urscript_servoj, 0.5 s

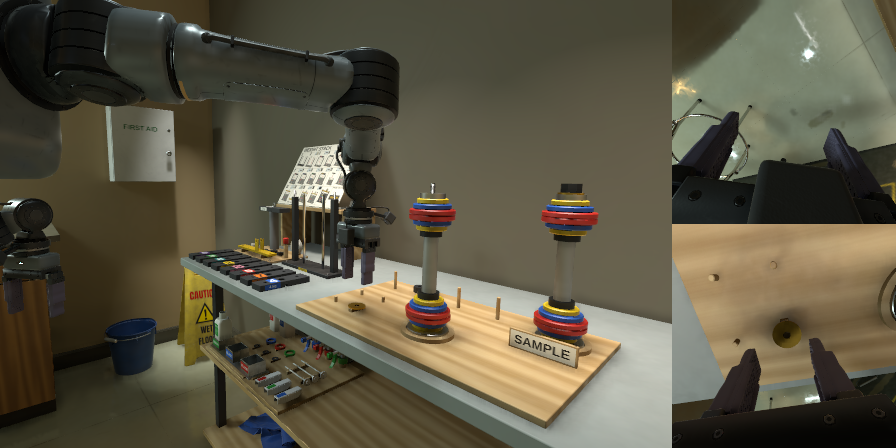R joints 78 75 -90 87 -78 -2 -38, 434 -532 92, 0 0 -100, -65 -76 0, 53. L joints -21 7 -18 132 -1 -110 20, 278 160 22, 0 0 -100, 0 -100 0, 94. Torso joints 481. Base. Camera -391 -611 309, 98 15 -12, 16 -99 1
servoj([1.3548, 1.3015, -1.5659, 1.5116, -1.3640, -0.0419, -0.6580]) # right
rq_move(110) # right
servoj([-0.3639, 0.1219, -0.3197, 2.3006, -0.0120, -1.9181, 0.3528]) # left
rq_move(0) # left
set_torso([0.481])
set_base([0.000, 0.000, 0.0000])

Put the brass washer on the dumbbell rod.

servoj([1.2584, 1.2725, -1.5936, 1.4642, -1.2410, -0.0535, -0.6801]) # right
set_base([0.000, 0.000, -0.0001])
